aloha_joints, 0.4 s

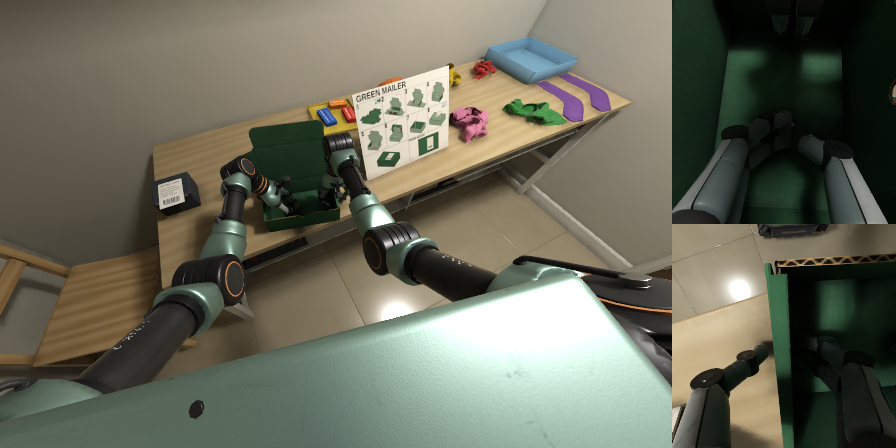R joints 38 -11 58 -6 -97 -82, 603 -126 22, 0 5 -100, 3 100 5, 31, tips 0 -25 145, 12 24 146, -12 21 146. L joints 40 -11 49 22 -86 4, 610 19 18, 0 -50 -86, -100 2 -2, 0, tips 0 3 143, 12 0 145, -12 4 139. Torso joints 703. Base. Camera 116 -16 671, 51 -12 -85, -23 -97 0
[0.706, -0.184, 0.849, 0.384, -1.501, 0.075, 0.00, 0.000, 0.003, 0.143, 0.012, 0.000, 0.145, -0.012, 0.004, 0.139, 0.671, -0.196, 1.018, -0.102, -1.691, -1.429, 0.25, 0.000, -0.025, 0.145, 0.012, 0.024, 0.146, -0.012, 0.021, 0.146, 0.703, 0.000, 0.000, 0.000]

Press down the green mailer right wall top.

[0.699, -0.179, 0.797, 0.392, -1.465, 0.059, 0.00, 0.000, -0.016, 0.132, 0.012, 0.014, 0.137, -0.012, 0.012, 0.138, 0.699, -0.177, 1.100, -0.026, -1.802, -1.349, 0.26, 0.000, -0.025, 0.146, 0.012, 0.024, 0.146, -0.012, 0.024, 0.147, 0.702, 0.000, 0.000, 0.000]
